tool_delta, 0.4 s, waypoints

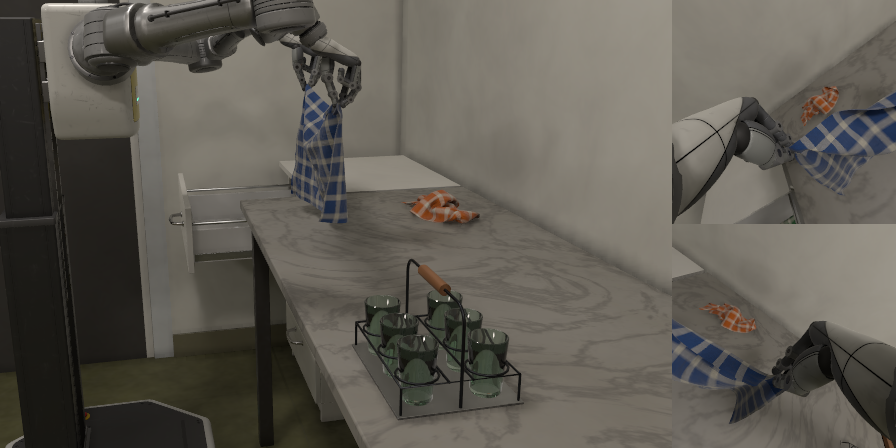R 11 177 1704, 0 100 0, 98 0 21, 0, tips 17 40 135, 26 54 136, 6 53 135, -11 46 60. L -78 171 2054, 0 100 -1, -97 0 -23, 0, tips 17 -44 135, 26 -53 135, 8 -52 136, -11 -47 61. Base. Camera 1319, 0 26 96, 100 0 0

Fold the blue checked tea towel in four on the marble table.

R491503482500500495500t502518494i498493497m500493496r500500500 L501498485500499498500t501484494i497509497m498507496r500501500 B500500500
